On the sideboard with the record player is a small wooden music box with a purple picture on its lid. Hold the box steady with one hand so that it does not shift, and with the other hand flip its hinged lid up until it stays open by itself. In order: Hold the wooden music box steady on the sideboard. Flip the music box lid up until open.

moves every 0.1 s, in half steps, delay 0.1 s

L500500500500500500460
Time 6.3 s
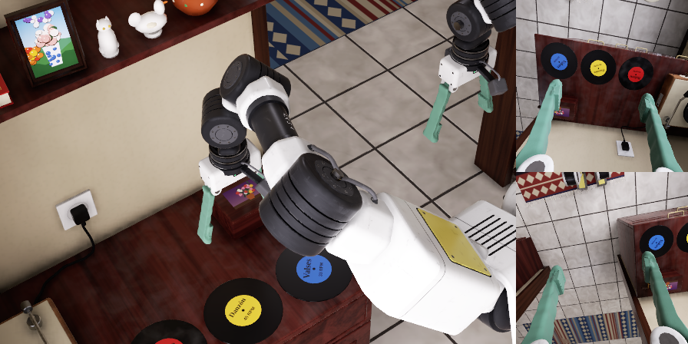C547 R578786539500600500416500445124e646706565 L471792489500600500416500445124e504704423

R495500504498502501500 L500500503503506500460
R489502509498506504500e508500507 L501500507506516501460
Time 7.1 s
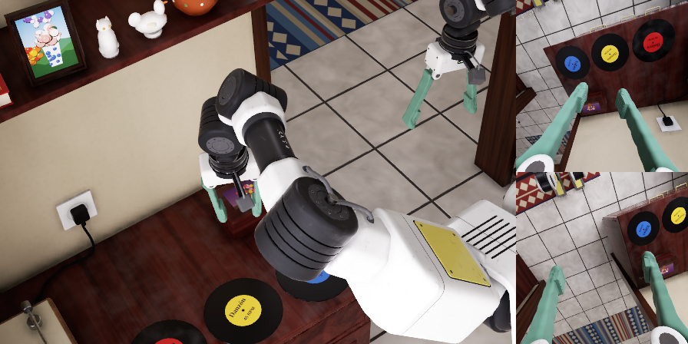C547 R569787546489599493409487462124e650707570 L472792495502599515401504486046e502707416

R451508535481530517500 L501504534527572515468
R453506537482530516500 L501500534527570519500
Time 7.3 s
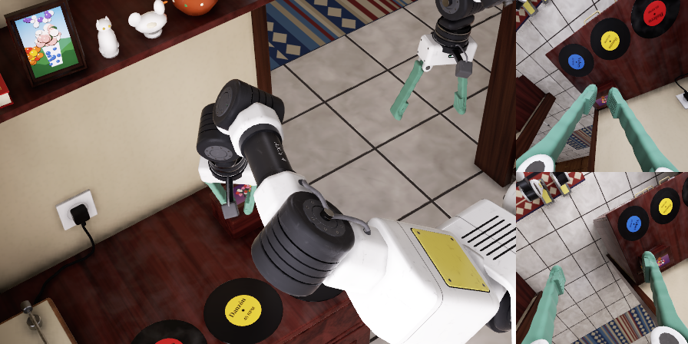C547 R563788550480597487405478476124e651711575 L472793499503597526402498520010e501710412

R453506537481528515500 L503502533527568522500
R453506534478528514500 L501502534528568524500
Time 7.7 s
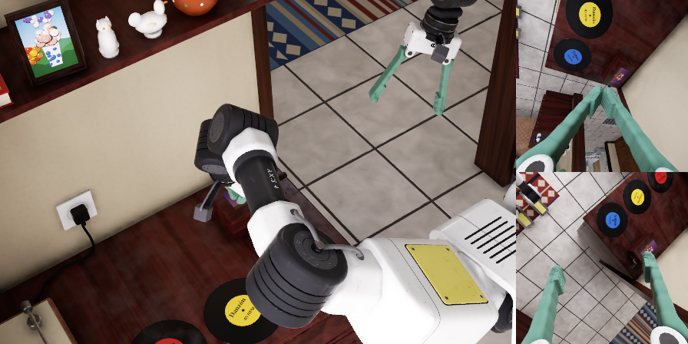C547 R553789558467592478406466501124e652720584 L472793507505590543426475562000e498717404

R453508537476526511500 L501502534530564535500
R454506535474526512500 L501502534531562537500
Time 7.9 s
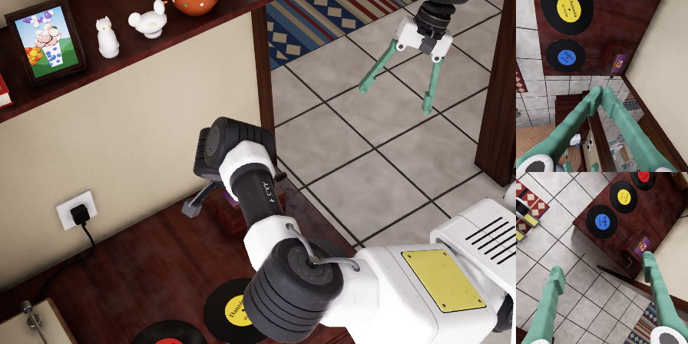C547 R548790562461588474408463513124e653725587 L472794510506586550447460575000e497720401

R454506535474526512500 L501502534531560540500
R453506537475526510500 L501502534530558542500
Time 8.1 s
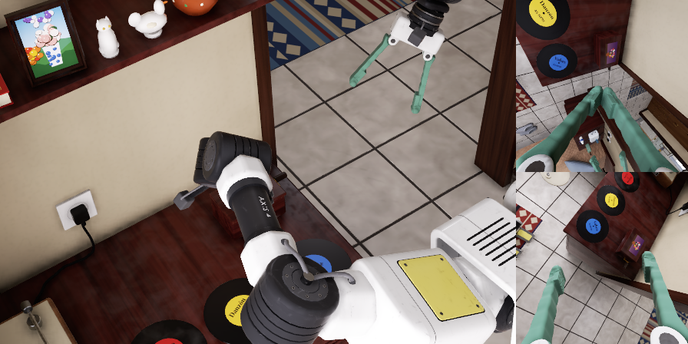C547 R543791566454584470412461526124e653731590 L473794514507581558471446579000e496725398

R451506535473524511500 L500500533530556545500
R451504535472522509500 L500500533531554547500
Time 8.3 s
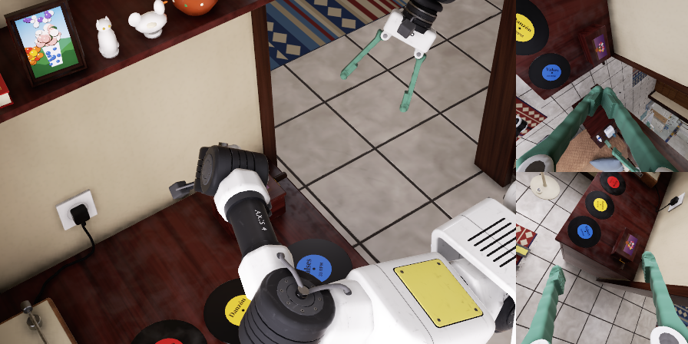C547 R538791570449579466416461537124e652736592 L473794518508575566498434575000e494729396

R454506538472522509500 L501502534531550550500
R453504537471522508500 L501502534532548551500
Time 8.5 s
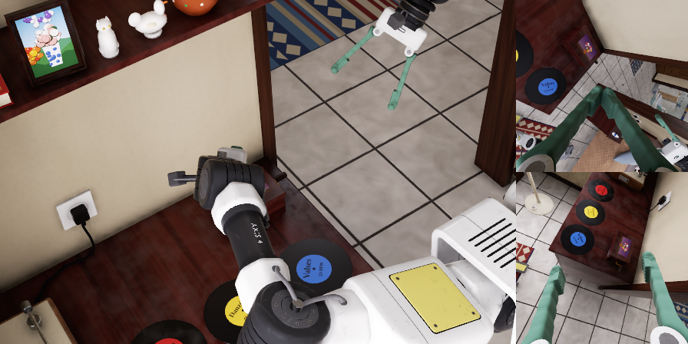C547 R532792574444573462420463548124e652741594 L473794522509569572524428565000e493733394

R453506537469522509500 L502502532532546554500
R451506535469520509500 L502500532531544557500
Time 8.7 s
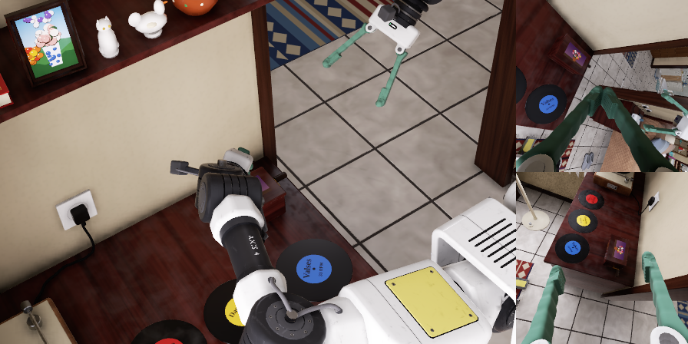C547 R528792578439568459426468558124e650746595 L473794525509562578548428551000e492738392

R454506535468518507500 L501500534532540558500
R454504535466518506500 L501500534534538560500
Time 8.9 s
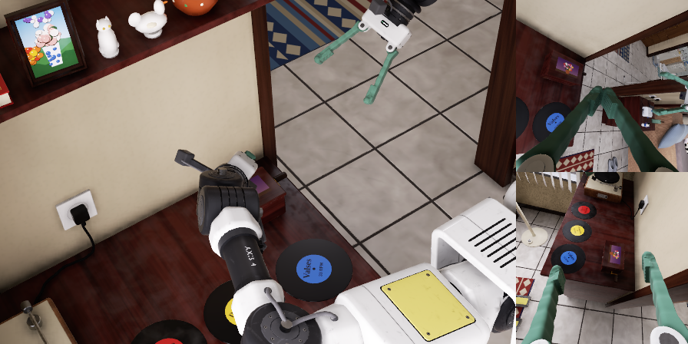C547 R522793582434561456431473567124e648752595 L473794529510554583569436534000e491742391

R453504537466518506500 L502502532532536561500
R451506535468516504500 L499500531532532564500
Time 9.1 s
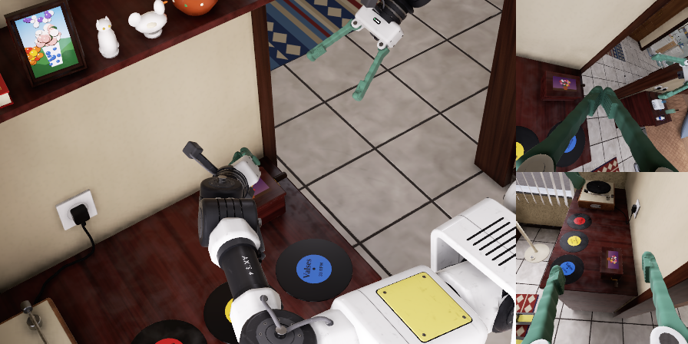C547 R518793585430554453436481574124e645756594 L474794532511546588585451516000e490746391

R457506533471514505500 L499500528531526560500
R464504528474512505500 L501500524528520552500
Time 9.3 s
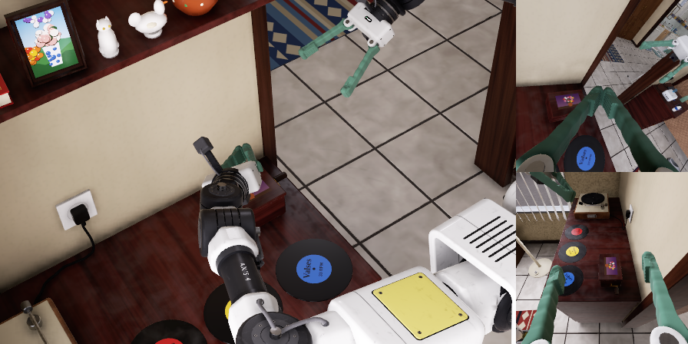C547 R513794589427547451440489579124e640759591 L474794536511538592596471501000e489749392

R472502522478510504500 L502500519521516540500
R478502517484506502500 L501500514515510529500
